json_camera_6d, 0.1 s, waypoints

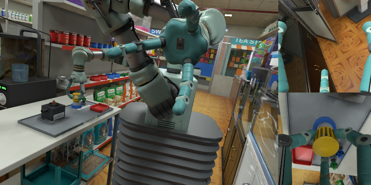R -355 25 1065, -14 96 23, -76 -26 60, 38, tips 0 -26 145, 25 15 146, -23 14 145. L 25 -48 275, -55 44 -71, -83 -24 50, 142, tips 0 82 147, 71 -41 147, -71 -41 147. Base. Camera 433, 14 -96 -23
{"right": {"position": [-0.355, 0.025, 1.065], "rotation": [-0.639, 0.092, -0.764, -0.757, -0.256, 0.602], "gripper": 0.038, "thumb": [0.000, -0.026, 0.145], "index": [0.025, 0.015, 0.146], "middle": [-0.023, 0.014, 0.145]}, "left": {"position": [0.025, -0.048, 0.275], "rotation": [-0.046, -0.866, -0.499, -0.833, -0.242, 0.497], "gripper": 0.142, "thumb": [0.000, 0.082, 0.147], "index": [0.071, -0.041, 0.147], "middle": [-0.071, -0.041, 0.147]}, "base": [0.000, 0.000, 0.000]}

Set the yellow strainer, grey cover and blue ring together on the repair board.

{"right": {"position": [-0.356, 0.029, 1.066], "rotation": [-0.630, 0.092, -0.771, -0.763, -0.258, 0.593], "gripper": 0.024, "thumb": [0.000, 0.005, 0.128], "index": [-0.013, -0.009, 0.118], "middle": [0.014, -0.008, 0.119]}, "left": {"position": [0.026, -0.047, 0.275], "rotation": [-0.044, -0.866, -0.498, -0.833, -0.243, 0.496], "gripper": 0.142, "thumb": [0.000, 0.082, 0.147], "index": [0.071, -0.041, 0.147], "middle": [-0.071, -0.041, 0.147]}, "base": [0.000, 0.000, 0.000]}
